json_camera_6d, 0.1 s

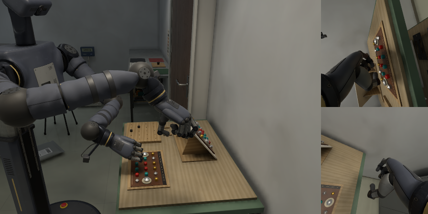R 50 96 733, -1 92 39, 98 9 -18, 28, tips 16 17 107, 16 77 108, 6 43 74, -10 40 66, -21 39 59. L -89 201 988, 56 35 75, -70 -27 66, 9, tips 18 -30 106, 18 -64 108, 7 -44 74, -10 -40 66, -22 -39 59. Base. Camera 625, 1 -92 -39
{"right": {"position": [0.050, 0.096, 0.733], "rotation": [0.204, -0.376, 0.904, 0.979, 0.089, -0.184], "gripper": 0.028, "thumb": [0.016, 0.017, 0.107], "index": [0.016, 0.077, 0.108], "middle": [0.006, 0.043, 0.074], "ring": [-0.010, 0.040, 0.066], "little": [-0.021, 0.039, 0.059]}, "left": {"position": [-0.089, 0.201, 0.988], "rotation": [-0.436, 0.895, -0.092, -0.701, -0.274, 0.659], "gripper": 0.009, "thumb": [0.018, -0.030, 0.106], "index": [0.018, -0.064, 0.108], "middle": [0.007, -0.044, 0.074], "ring": [-0.010, -0.040, 0.066], "little": [-0.022, -0.039, 0.059]}, "base": [0.000, 0.000, 0.000]}

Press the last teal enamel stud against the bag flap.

{"right": {"position": [0.050, 0.096, 0.733], "rotation": [0.204, -0.375, 0.904, 0.979, 0.089, -0.184], "gripper": 0.028, "thumb": [0.016, 0.017, 0.106], "index": [0.016, 0.077, 0.108], "middle": [0.006, 0.043, 0.074], "ring": [-0.010, 0.040, 0.066], "little": [-0.021, 0.039, 0.058]}, "left": {"position": [-0.090, 0.199, 0.985], "rotation": [-0.499, 0.839, -0.216, -0.715, -0.258, 0.650], "gripper": 0.009, "thumb": [0.018, -0.029, 0.106], "index": [0.018, -0.065, 0.108], "middle": [0.007, -0.044, 0.074], "ring": [-0.010, -0.040, 0.066], "little": [-0.022, -0.039, 0.059]}, "base": [0.000, 0.000, 0.000]}
